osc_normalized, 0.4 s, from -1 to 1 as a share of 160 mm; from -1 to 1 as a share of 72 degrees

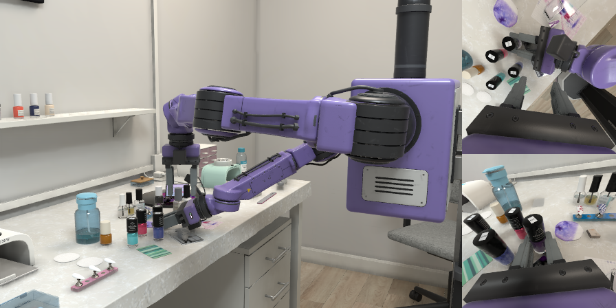R 697 -24 23, 84 39 -38, 42 -91 0, 27. L 602 -3 136, 0 0 -100, -90 -44 0, 50. Camera -66 995 423, 46 -88 -16, -89 -46 0

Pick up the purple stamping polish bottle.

[-0.202, -0.042, 0.126, 0.000, 0.000, 0.000, 0.56, 0.000, 0.000, 0.000, 0.000, 0.000, 0.000, -0.07]
